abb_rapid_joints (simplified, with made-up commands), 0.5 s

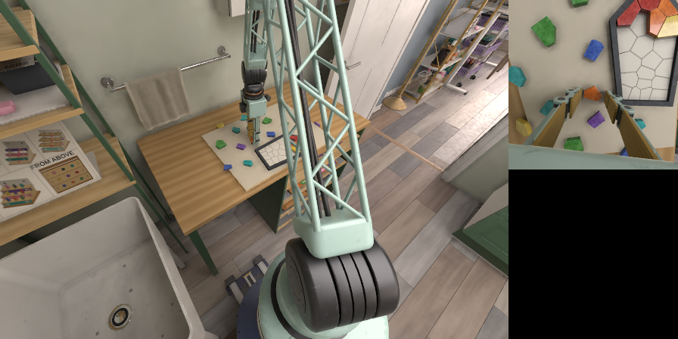R joints 26 47 108 0 24 80, 699 -326 47, 0 0 -100, -96 28 0, 60. Torso joints 160. Base. Camera 41 164 784, 50 -38 -77, -60 -80 0
MoveAbsJ [26.1,47.5,108.1,0.4,24.5,79.9], v10, fine, tool0;
g_MoveTo 60.0;
Set_torso [160.3];
Set_base [0.0,0.0,0.0];

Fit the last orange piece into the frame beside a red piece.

MoveAbsJ [26.1,47.5,108.2,0.5,24.3,79.8], v10, fine, tool0;
g_MoveTo 33.0;
Set_base [-0.1,0.0,0.0];
